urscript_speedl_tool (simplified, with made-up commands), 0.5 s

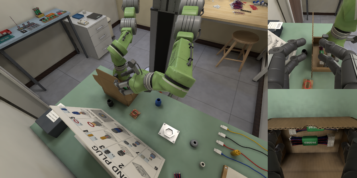R -111 583 462, -4 100 -6, 83 0 -56, 126, tips 18 -74 147, 18 74 146, -18 74 146, -18 -74 146. L -81 395 343, -72 50 48, 56 1 83, 26, tips 18 21 147, 18 -21 147, -18 -21 146, -18 21 147. Base. Camera 626, -6 80 60, 100 8 0

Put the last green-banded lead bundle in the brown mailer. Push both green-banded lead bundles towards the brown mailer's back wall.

right: speedl(in_tool([0.002, 0.000, 0.041, 0.00, 0.00, 0.00]), a=5)
right: rq_move(0)
right: set_thumb([0.000, 0.000, 0.000])
right: set_index([0.000, 0.000, 0.000])
right: set_middle([0.000, 0.000, 0.000])
right: set_ring([0.000, 0.000, 0.000])
left: speedl(in_tool([0.000, 0.000, 0.000, 0.00, 0.00, 0.00]), a=5)
left: rq_move(202)
left: set_thumb([0.000, 0.000, 0.000])
left: set_index([0.000, 0.000, 0.000])
left: set_middle([0.000, 0.000, 0.000])
left: set_ring([0.000, 0.000, 0.000])
set_base([0.000, 0.000, 0.000])
